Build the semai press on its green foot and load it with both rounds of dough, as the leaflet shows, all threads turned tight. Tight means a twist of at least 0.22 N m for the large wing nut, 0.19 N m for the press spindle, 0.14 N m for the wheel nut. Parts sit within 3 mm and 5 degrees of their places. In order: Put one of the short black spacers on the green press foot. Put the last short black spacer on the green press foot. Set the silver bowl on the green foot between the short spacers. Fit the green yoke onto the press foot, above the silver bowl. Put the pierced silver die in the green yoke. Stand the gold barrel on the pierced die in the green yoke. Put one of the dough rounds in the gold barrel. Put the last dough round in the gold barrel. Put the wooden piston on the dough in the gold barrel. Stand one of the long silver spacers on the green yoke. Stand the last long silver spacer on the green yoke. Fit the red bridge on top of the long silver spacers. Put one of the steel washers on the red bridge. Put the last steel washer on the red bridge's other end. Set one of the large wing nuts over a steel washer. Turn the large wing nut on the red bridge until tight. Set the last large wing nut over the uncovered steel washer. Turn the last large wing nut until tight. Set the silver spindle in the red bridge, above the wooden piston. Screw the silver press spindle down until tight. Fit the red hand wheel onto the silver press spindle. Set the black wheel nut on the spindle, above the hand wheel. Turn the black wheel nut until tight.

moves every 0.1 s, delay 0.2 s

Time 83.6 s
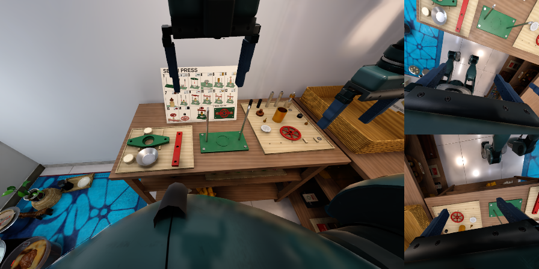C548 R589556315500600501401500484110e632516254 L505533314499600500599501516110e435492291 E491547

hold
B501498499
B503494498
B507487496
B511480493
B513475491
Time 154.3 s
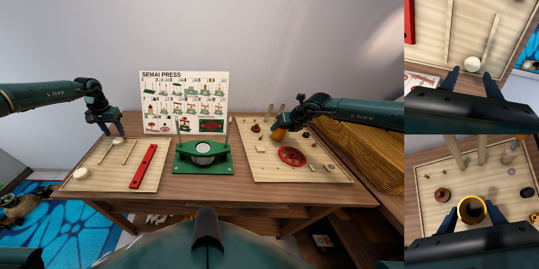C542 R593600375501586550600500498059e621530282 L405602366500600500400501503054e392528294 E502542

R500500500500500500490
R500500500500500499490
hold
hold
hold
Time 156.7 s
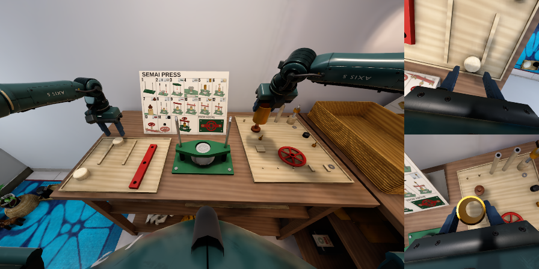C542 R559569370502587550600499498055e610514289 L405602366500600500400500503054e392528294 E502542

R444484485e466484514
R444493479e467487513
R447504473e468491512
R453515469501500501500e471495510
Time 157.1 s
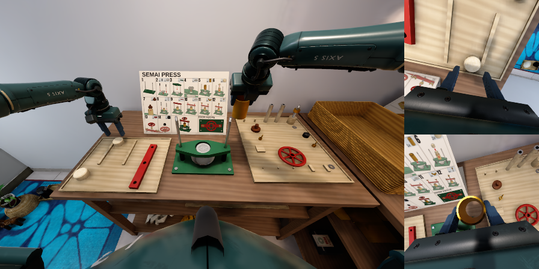C542 R535560365502586550600500498055e596506296 L405602366500600500400500503054e392528294 E502542

R458523466e472498510
R463525467e472500510
R468523470500500500500
R477517478
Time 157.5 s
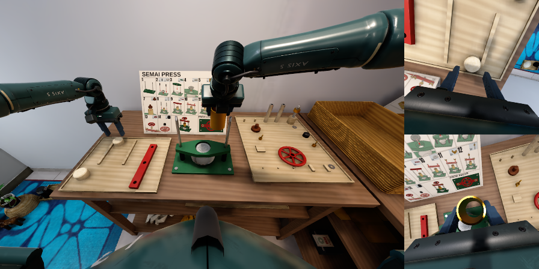C542 R514566352501586551600500498055e583503300 L405602366500600500400500503054e392528294 E502542

R486510486
R493505493
R496502496
hold
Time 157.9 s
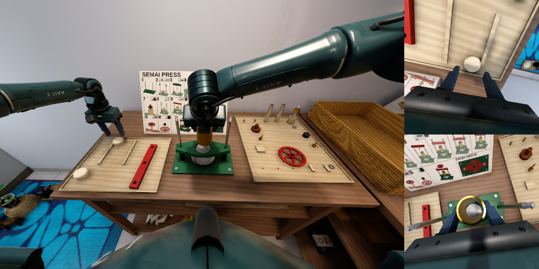C542 R503574343501586551600500497055e573504304 L405602366500600500400500503054e392528294 E502542

hold
hold
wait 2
R501505499499500501500
R502510498
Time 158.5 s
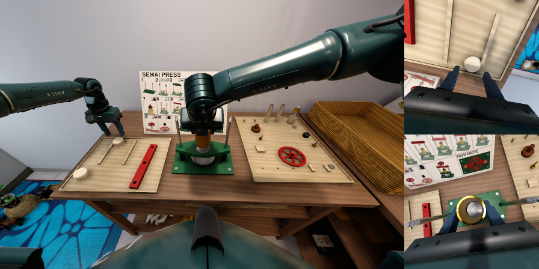C542 R502575342501586551600500498055e572505304 L405602366500600500400500503054e392528294 E502542

R502510498499500501500
R500507499
R500506499
R499507499
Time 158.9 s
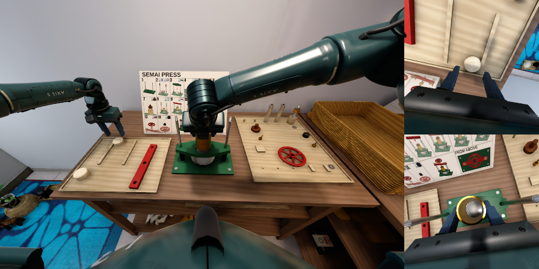C542 R503578341500587549600501498055e573507305 L405602366500600500400500503054e392528294 E502542

R500507499
R500506500
R500503500
hold
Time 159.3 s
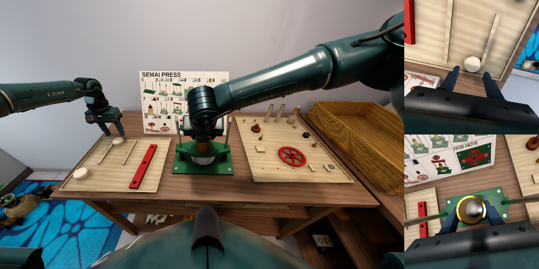C542 R503582341500587549600501497055e573508306 L405602366500600500400500503054e392528294 E502542

hold
R500504500499500501515
hold
hold
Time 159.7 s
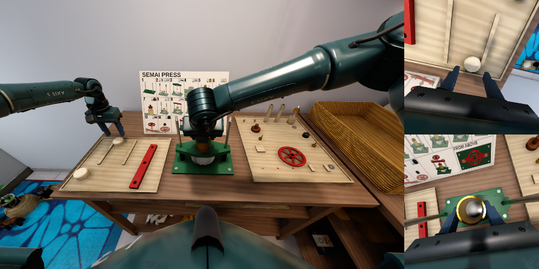C542 R503582341500587549600501497055e572508306 L405602366500600500400500503054e392528295 E502542

R500500500500500500500
hold
hold
R500500500500500500460
R500500500500500500460
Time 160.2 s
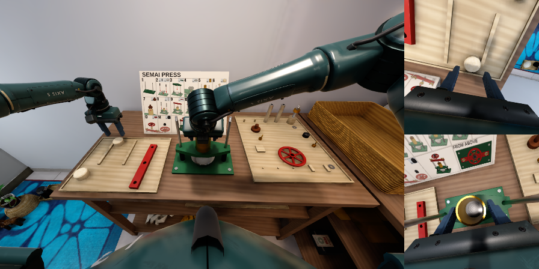C542 R503583341500587549600501497070e573509306 L405602366500600500400500503054e392528294 E502542

R500500500500500500460
R500500500500500500460
R500500500500500500490
R500500500500500500490
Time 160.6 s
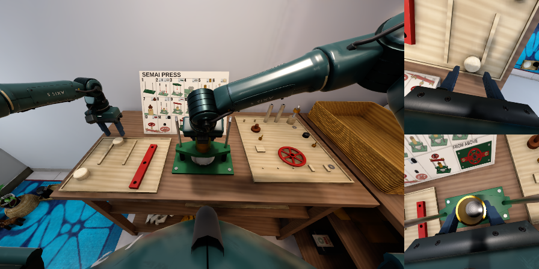C542 R503583341500587549600501497055e573509306 L405602366500600500400500503054e392528294 E502542

R500500500500500500490
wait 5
R499500501
hold
hold
hold
R499500500500500500515
hold
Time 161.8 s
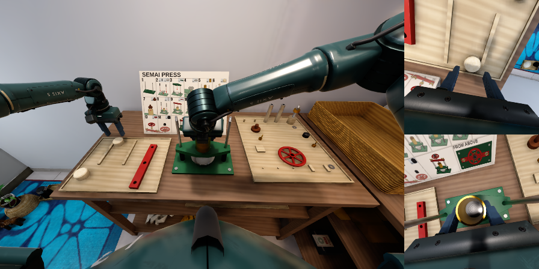C542 R502583341500587549600501497055e572509306 L405602366500600500400500503054e392528294 E502542

R500500500
hold
hold
hold
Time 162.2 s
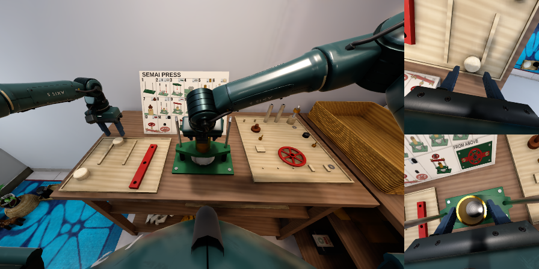C542 R502583341500587549600501497070e572509306 L405602366500600500400500503054e392528294 E502542

R500494492 L500505498
R500488483 L500511496500499501500
R502479474e504482491 L499516495
R507474469499500500500e510479487 L499518496
R521468471495500500500 L500517497
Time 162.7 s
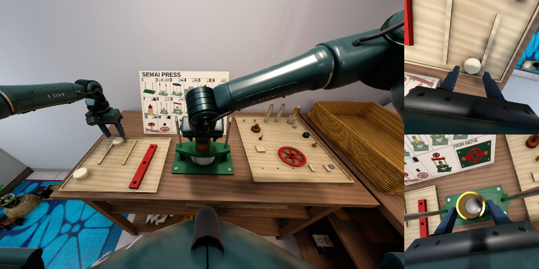C542 R502580338500587549600502498070e573507305 L405604365500600500400500502054e391529294 E502542

R537467478491500500500 L500512499500500500497
R545466482489501500500 L501506500
R548466483488501500500 L501502500500500500496
R548467483488500499500
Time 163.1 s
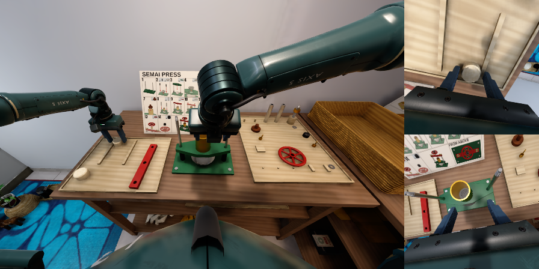C542 R511567326500590543600502498070e584500298 L405611363500600500400500502054e391531294 E502542

R550470482488500499500 L500500500500500500497
R552474481488500500500
R554477481488500500500e540511466 L500500500500500500497
R556482481488500500500e536513465
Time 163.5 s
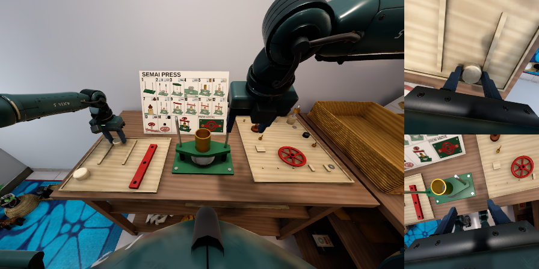C542 R532553319500596528600501497070e604500285 L405611363500600500400500502047e391532294 E502542

R556486481488501499500 L500500500500500500497
R553489482489501499500
R546491484491500500500
R535494488493500500500
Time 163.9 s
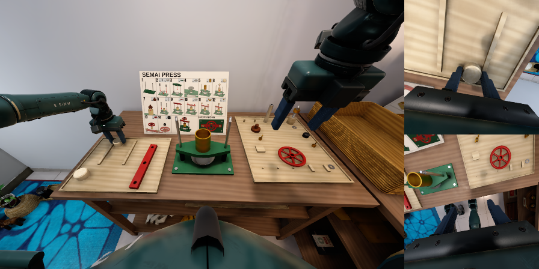C542 R555545310500599512600501497070e621507271 L405612364500600500400500502042e391532295 E502542

R524496492495500499500 L499500500500500500497
R512498496497500499500 L499500500500500500496
hold
hold
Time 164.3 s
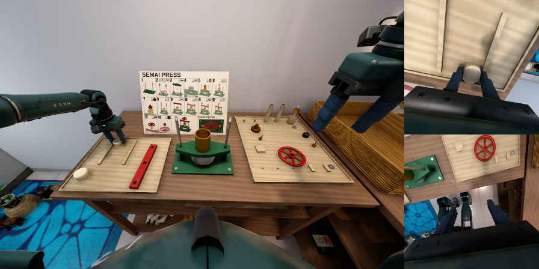C542 R570542305500600502600500497070e627513262 L405612363500600500400500502040e391532294 E502542

hold
L500491500500500500497
L502482499500500500496
R501500500 L509475495501500500509
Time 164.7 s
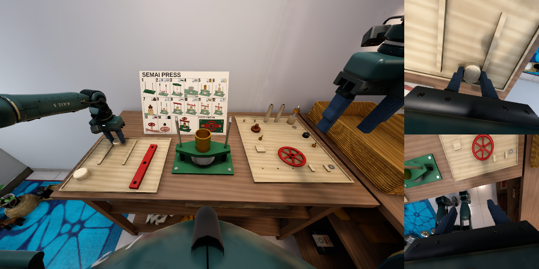C542 R571542304500600501600500497070e628513262 L405612363500600500400500502038e391532294 E502542

L517472488500500500497
L529470479
L539470472500500501500e494479487
L544470469
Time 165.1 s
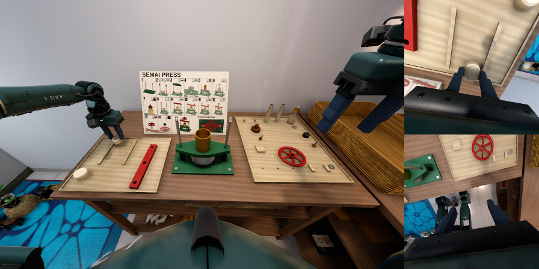C542 R572542304500600500600500497070e628513262 L407604362500600500400500502036e389527291 E502542

L545470468
L545471469
L545471468
L546471468e507481499
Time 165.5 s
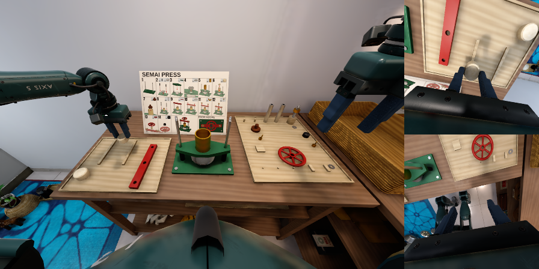C542 R572542304500600500600500497070e628513262 L426589348499600501400499502034e387519286 E502542

L546471468e510479501
L546471468499499499500e513479503
L546471468e517478505
L547471469e522476507
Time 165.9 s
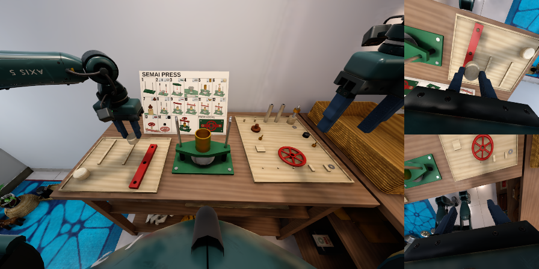C542 R572542304500600500600500497070e628513262 L445577334499600500400499501034e390511286 E502542

L549474472
L554482483
L558491497
L557504513
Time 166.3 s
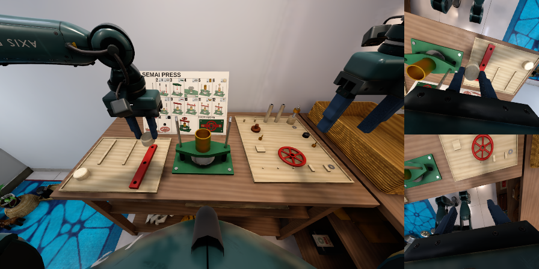C542 R572542304500600501600500497070e628513262 L466565321500600500400500500034e399501289 E502542

L553513524
L546518529500499499500
L539518529e542510519
L528514523500500499500
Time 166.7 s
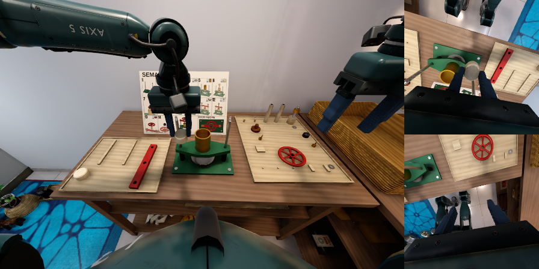C542 R572542304500600501600500497070e628513262 L486564324499600500400499500034e420498300 E502542

L517509515
L508505509
L503502505
L501501502
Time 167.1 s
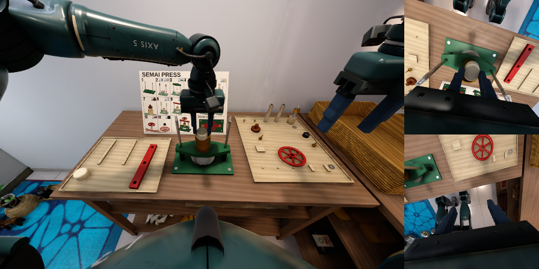C542 R572542304500600501600500497070e628513262 L502571334500600499400500499034e434502306 E502542

hold
hold
hold
hold
